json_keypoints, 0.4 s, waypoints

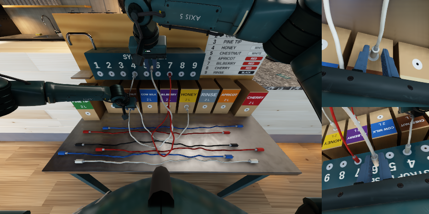R 537 38 1137, 50 -2 -87, 1 100 -2, 14. L 594 186 870, 52 1 -85, -1 100 1, 26. Base. Head 0 41. Camera 114 0 1303, 75 0 -66, 0 -100 0
{"right": {"points": [477.7, 39.9, 1240.7, 537.0, 20.6, 1136.8, 537.4, 54.8, 1136.3]}, "left": {"points": [532.2, 184.6, 972.9, 594.1, 209.0, 870.4, 594.7, 162.8, 870.2]}, "base": [0.0, 0.0, 0.000], "head": [0.001, 0.722]}

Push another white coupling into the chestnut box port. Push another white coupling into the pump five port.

{"right": {"points": [477.5, 39.8, 1240.8, 536.9, 27.4, 1136.8, 537.1, 47.7, 1136.5]}, "left": {"points": [530.9, 184.1, 978.6, 592.6, 208.6, 876.0, 593.2, 162.4, 875.7]}, "base": [0.1, 0.0, 0.000]}
